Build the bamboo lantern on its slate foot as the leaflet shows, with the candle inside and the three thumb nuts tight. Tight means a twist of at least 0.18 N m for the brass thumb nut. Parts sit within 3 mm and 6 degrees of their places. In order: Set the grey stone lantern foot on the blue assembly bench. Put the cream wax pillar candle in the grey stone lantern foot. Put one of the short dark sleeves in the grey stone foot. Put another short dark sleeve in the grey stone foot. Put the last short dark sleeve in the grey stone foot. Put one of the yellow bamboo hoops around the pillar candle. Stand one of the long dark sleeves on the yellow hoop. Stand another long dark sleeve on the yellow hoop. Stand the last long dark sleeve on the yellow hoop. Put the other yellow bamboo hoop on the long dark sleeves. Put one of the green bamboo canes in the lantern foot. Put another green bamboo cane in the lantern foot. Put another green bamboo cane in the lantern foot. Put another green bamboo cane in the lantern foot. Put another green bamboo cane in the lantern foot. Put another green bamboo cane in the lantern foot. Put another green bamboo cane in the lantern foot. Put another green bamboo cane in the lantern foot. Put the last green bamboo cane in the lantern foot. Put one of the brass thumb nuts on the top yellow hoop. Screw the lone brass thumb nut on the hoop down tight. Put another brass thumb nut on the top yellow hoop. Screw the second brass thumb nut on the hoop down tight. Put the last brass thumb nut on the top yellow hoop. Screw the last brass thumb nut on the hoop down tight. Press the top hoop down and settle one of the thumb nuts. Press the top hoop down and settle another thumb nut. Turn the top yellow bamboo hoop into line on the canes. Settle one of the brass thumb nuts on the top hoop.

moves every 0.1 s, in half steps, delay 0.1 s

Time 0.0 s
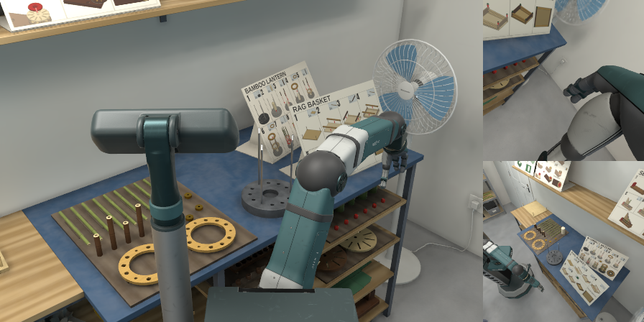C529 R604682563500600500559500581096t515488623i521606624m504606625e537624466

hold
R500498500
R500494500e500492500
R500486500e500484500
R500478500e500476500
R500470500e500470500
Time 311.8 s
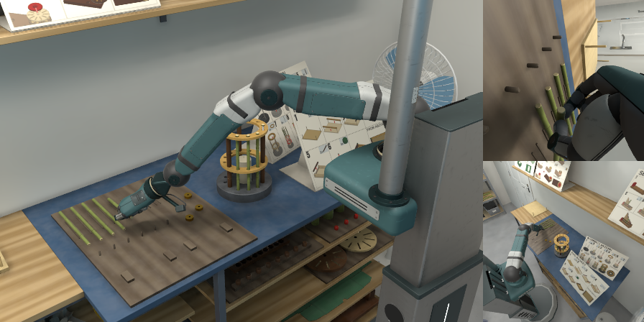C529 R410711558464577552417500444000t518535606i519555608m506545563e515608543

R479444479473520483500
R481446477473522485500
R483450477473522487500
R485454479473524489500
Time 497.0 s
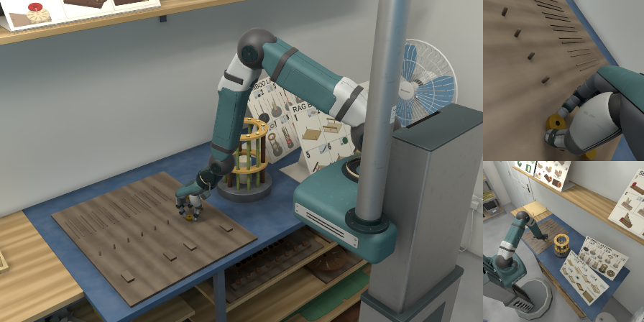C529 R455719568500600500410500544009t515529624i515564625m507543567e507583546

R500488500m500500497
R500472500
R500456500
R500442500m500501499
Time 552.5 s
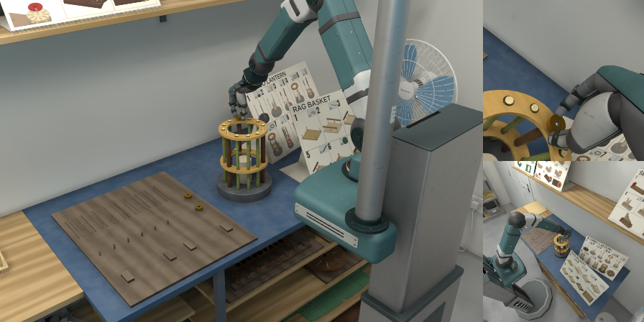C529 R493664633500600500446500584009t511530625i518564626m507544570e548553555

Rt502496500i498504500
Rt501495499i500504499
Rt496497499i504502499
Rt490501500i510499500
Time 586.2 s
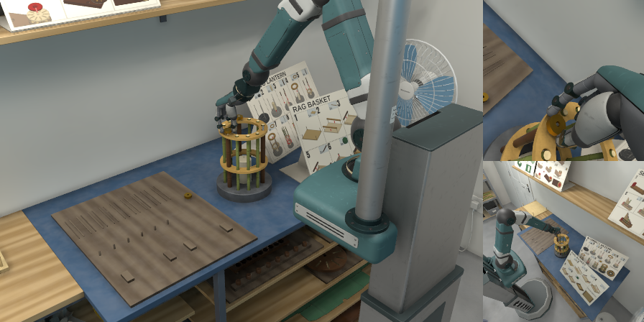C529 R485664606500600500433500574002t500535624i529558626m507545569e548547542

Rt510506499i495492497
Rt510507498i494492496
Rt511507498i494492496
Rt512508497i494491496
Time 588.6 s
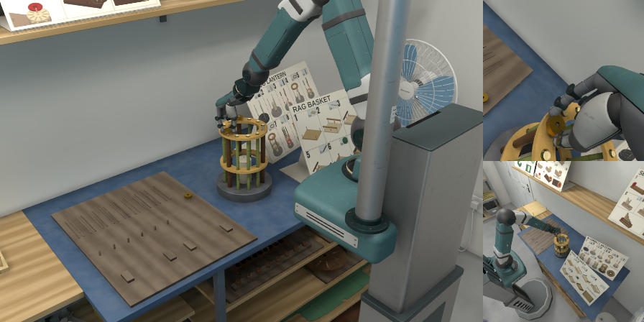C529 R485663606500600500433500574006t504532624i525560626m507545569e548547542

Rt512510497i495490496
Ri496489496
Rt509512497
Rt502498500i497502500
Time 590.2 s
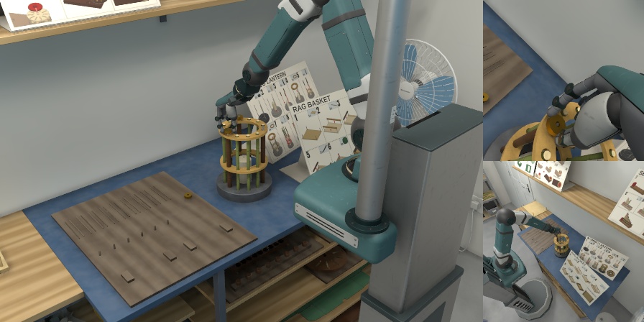C529 R485663606500600500433500574002t502534624i528558626m507545569e548547542

R500502500t511507498i494492496
Rt511507498i493492496
Rt512508497i493492496
Rt512510497i494491496
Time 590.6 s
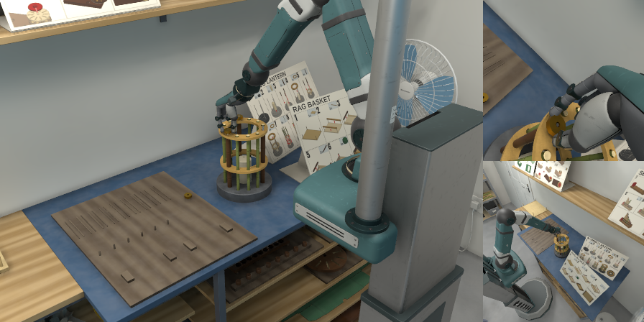C529 R484664606500600500433500574007t505531624i524560626m507545569e548547542

Rt511511497i495490496
Rt509512497
Rt504499500i498501500
Rt502496500i500503500
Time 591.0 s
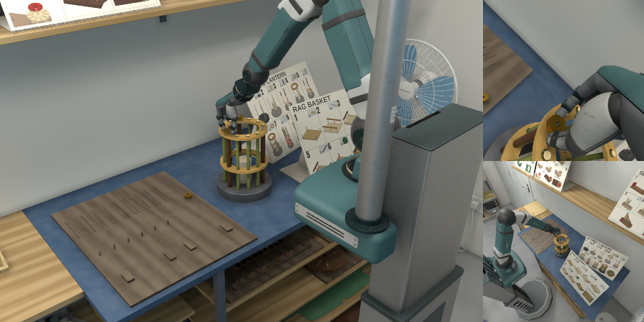C529 R485664606500600500433500574011t512528625i516564626m507545569e548547542

Rt500496499i500504500
Rt497497500i504502500
Rt490501500i509499500
Rt486505500i514495500
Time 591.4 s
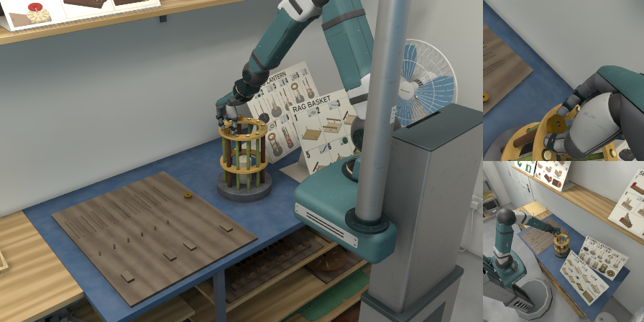C529 R485664606500600500433500574017t513524624i516567626m507545569e548547542

Rt486508500i512493500
Rt494509499i506492499
Rt503510499i498490498
Rt509512499i494488497
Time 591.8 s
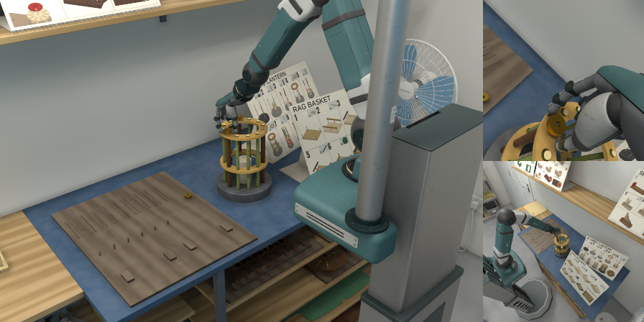C529 R485664606500600500433500574007t498531624i531561626m507545569e548547542

Rt511507500i494491498
hold
Rt510506499i495492497
Rt510507498i494492496
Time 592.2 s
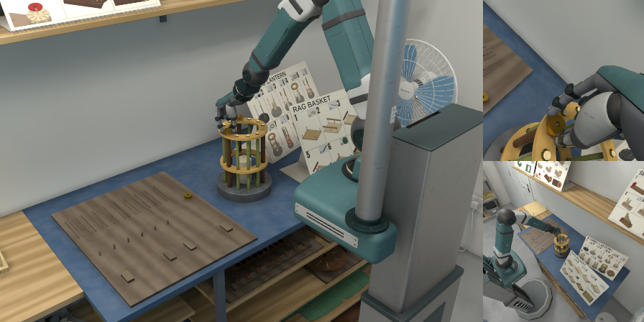C529 R485664606500600500433500574002t502534624i528558626m507545569e548547542

Rt511507498i493492496
Rt512508497i493492496
Rt512509497i494491496
Rt512510497i495490496
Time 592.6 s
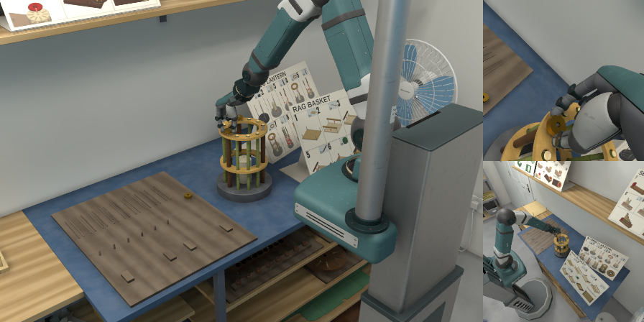C529 R484664606500600500433500574008t505530624i523561626m507545569e548547542

Ri496489496
Rt505500500i497500500
Rt503498500i499502500
Rt501496500i500504500
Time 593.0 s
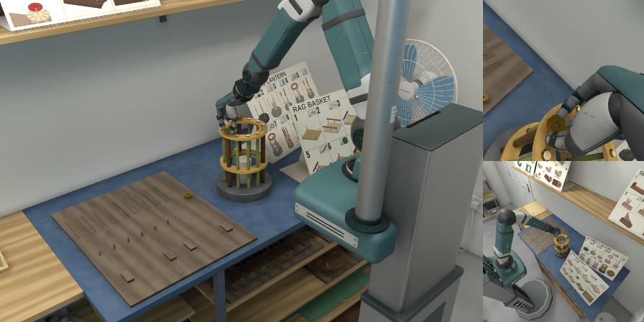C529 R485664606500600500433500574012t514528624i515564626m507545569e548547542

Rt499497500i502503500
Rt493499500i507501500
Rt487503500i512497500
Rt485507500i513493500
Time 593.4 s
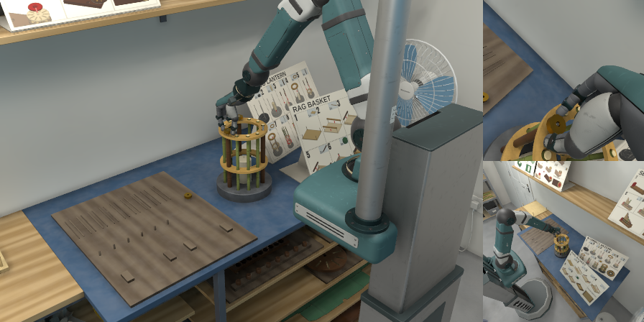C529 R485664606500600500433500574017t512524624i518567626m507545569e548547542

Rt491508499i509492499
Rt499510499i501491498
Rt507511499i495489497
Rt509512499i493488497
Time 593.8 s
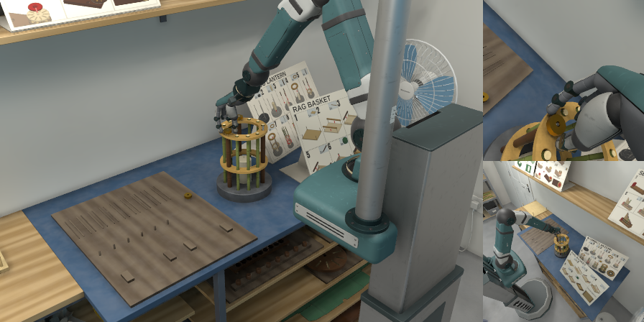C529 R485664606500600500433500574005t499532624i530559625m507545569e548547542

Rt510507500i495492498
Ri495492497
Rt511506499i495492497
Rt511507498i494492496
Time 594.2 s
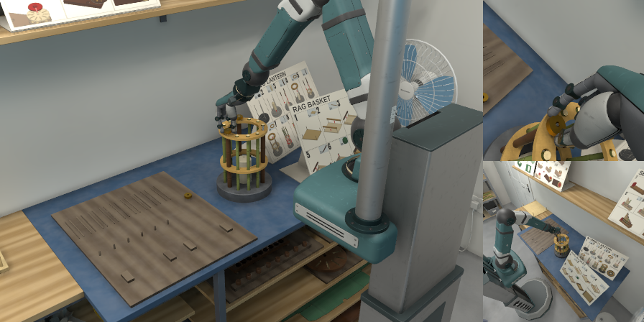C529 R485664606500600500433500574003t502534625i528558626m507545569e548547542

Rt512507497i494492496
Rt512508497i493492496
Rt512510497i494491496
Rt511511497i495490497
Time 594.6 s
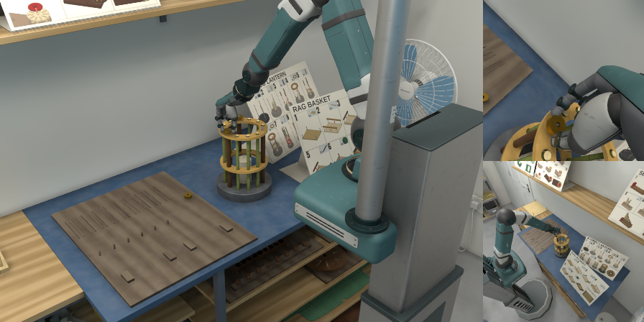C529 R484664606500600500433500574009t507530624i522561626m507545569e548547542

hold
Rt503499500i498501500
Rt501496500i499504500
Rt499495500i500504500
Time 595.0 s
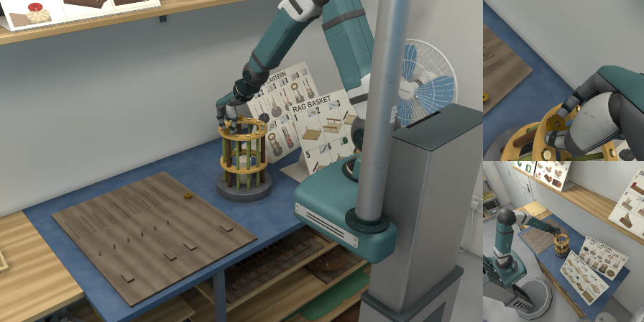C529 R485664606500600500433500574012t514528624i515564626m507545569e548547542

Rt495498500i505502500
Rt489502500i511498500
Rt486506500i514494500
Rt488508499i512493499
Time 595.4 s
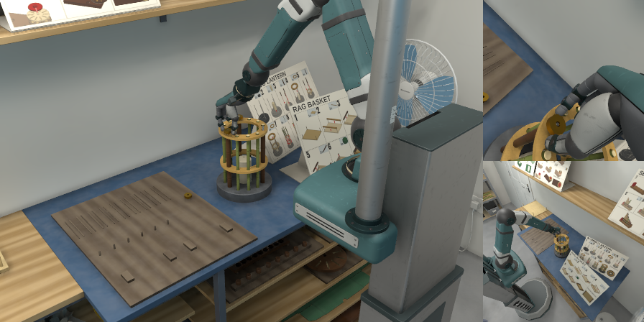C529 R485664606500600500433500574017t509524625i520567626m507545569e548547542

Rt496509499i504492499
Rt504510499i497490498
Rt509512499i493488497
Rt510507500i494491498
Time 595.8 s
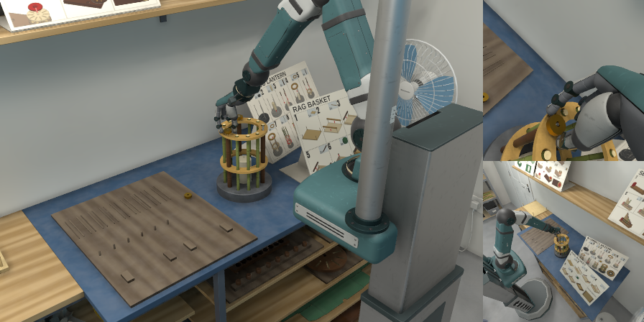C529 R485664606500600500433500574002t500534624i530558625m507545569e548547542

Rt510506500
Rt510506499i495492497
Rt510507498i494492496
Rt511507498i493492496
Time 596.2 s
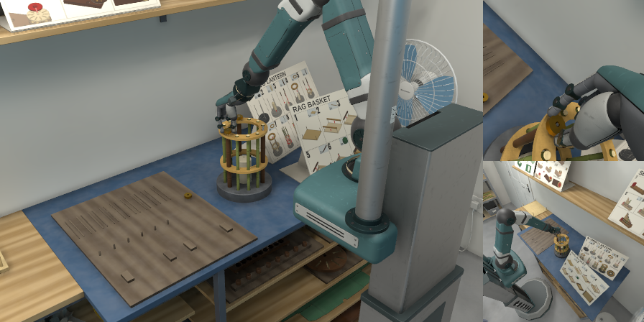C529 R485664606500600500433500574003t503533624i527558626m507545569e548547542

Rt512508497i493492496
Rt512509497i494491496
Rt511511497i495490496
Rt510512497
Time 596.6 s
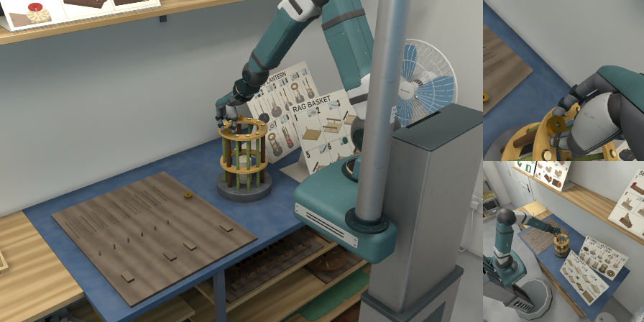C529 R484664606500600500433500574010t508529624i520562626m507545569e548547542

Rt505500500i498500500
Rt502497500i499503500
Rt500495500i500504500
Rt497497500i503503500
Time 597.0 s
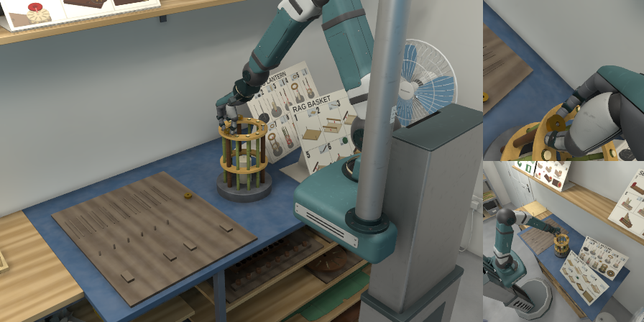C529 R485664606500600500433500574013t514527624i515565626m507545569e548547542

Rt492500500i509500500
Rt486505500i513496500
Rt486508500i513493500
Rt492508499i507492499
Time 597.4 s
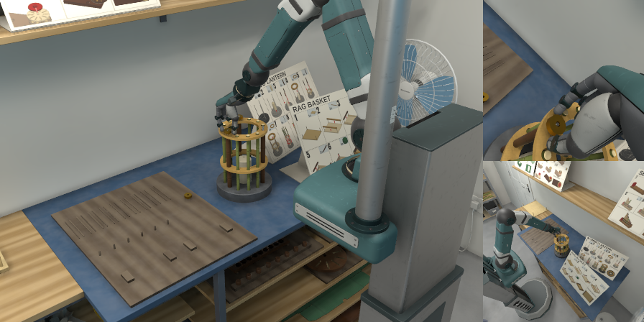C529 R485664606500600500433500574015t506525625i524566626m507545569e548547542

Rt501510499i500491498
Rt508511499i494488497
Rt510511499i493488497
Rt510506500i494492498
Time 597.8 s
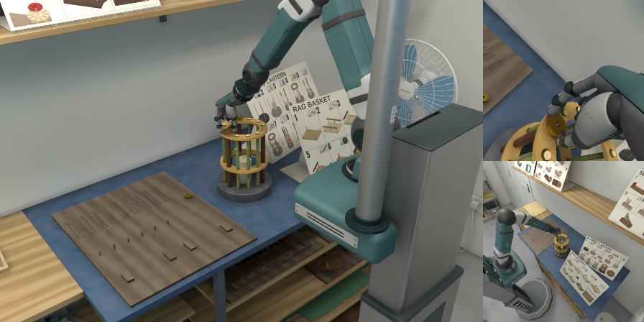C529 R485664606500600500433500574002t500535624i529557625m507545569e548547542

Rt510506499
Rt511506499i495492497
Rt511507498i494492496
Rt512508498i494492496
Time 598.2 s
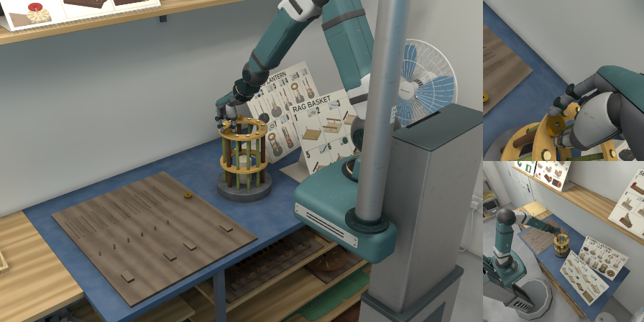C529 R484664606500600500433500574004t503532624i526558626m507545569e548547542

Rt512509497i494491496
Rt512510497i495490496
Ri496490496
Rt509512497
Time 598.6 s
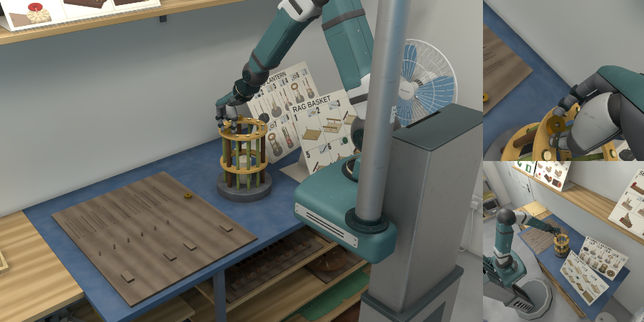C529 R485664606500600500433500574010t509529624i519562626m507545569e548547542

Rt503498500i498502500
Rt501495499i499504500
R500500500t499495500i500504500
Rt494498500i506502500
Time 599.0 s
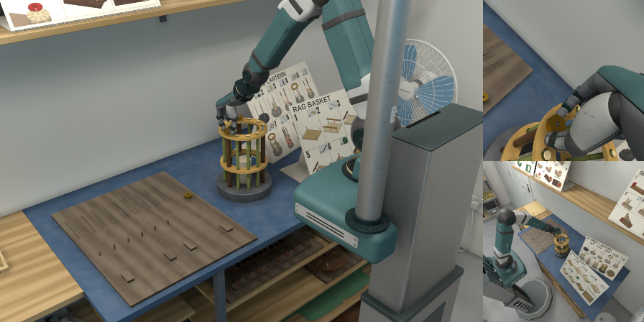C529 R485664606500600500433500574014t514526624i516565626m507545569e548547542

Rt488503500i511498500
Rt486507500i514494500
Rt490509500i510492500
Rt498509500i503491499
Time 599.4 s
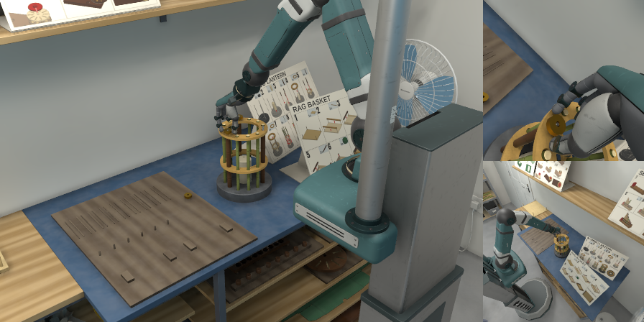C529 R485664606500600500433500574014t503526624i526565626m507545569e548547542

Rt505511499i496489498
Rt509512499i493488497
Rt510507499i494492497
Rt510506499
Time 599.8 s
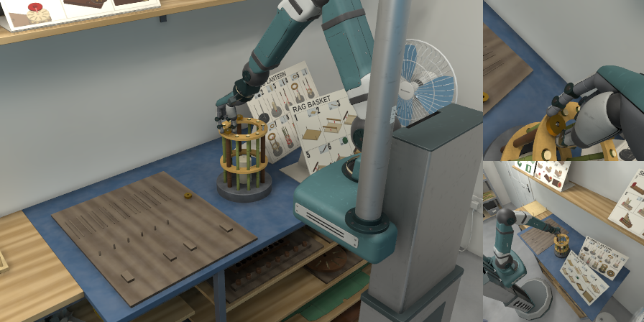C529 R485664606500600500433500574002t501535624i529557626m507545569e548547542

Rt510506499i495492497
Rt511507498i495492496
Rt512508498i494492497
Rt512508497i494492496
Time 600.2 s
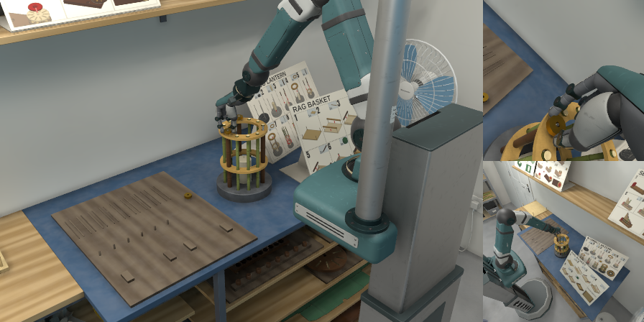C529 R485664606500600500433500574005t503532624i526559626m507545569e548547542

Rt512509497i494491496
Rt511511497i495490496
Rt509512497i496489497
Rt504499500i497501500
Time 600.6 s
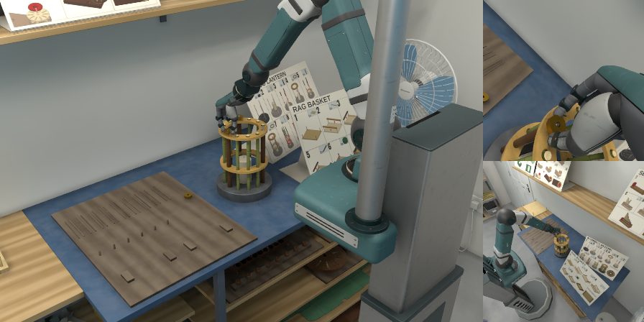C529 R484664606500600500433500574011t511528624i519563626m507545569e548547542

Rt502496500i499504500
Rt500496499i500504499
Rt496497499i504502499
Rt490501500i509499500
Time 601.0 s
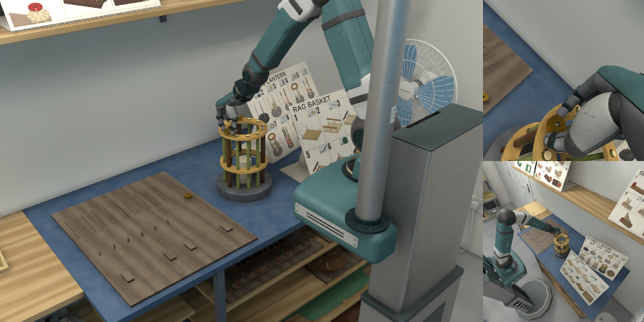C529 R485664606500600500433500574016t514525624i516566626m507545569e548547542

Rt486505500i513495500
Rt487508500i512493500
Rt494509500i506492500
Rt503510500i499491499
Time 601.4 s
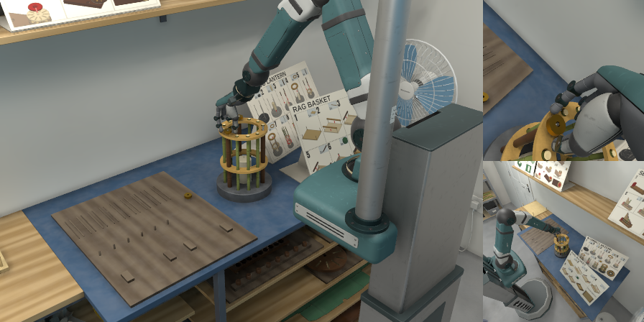C529 R485664606500600500433500574011t501528624i529563625m507545569e548547542

Rt509512499i494488497
Rt511507499i494491497
hold
Rt510506499i495493497
